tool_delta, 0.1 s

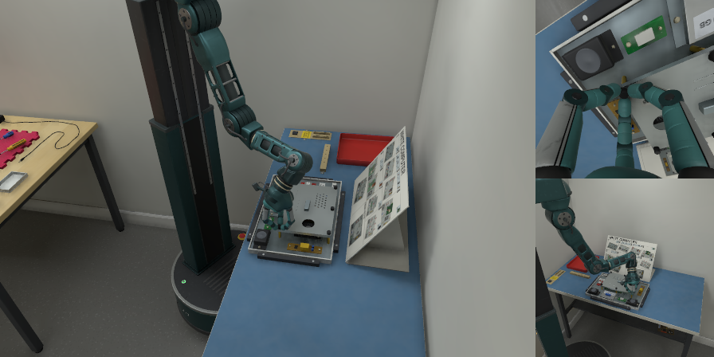R -7 973 998, 0 100 0, 93 0 38, 11, tips 0 -15 152, 12 7 152, -11 7 152. Base. Camera 1043, -3 62 79, 100 5 0

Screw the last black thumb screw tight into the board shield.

R501499500500500440505t500497500i503502500m497502500 B500500500
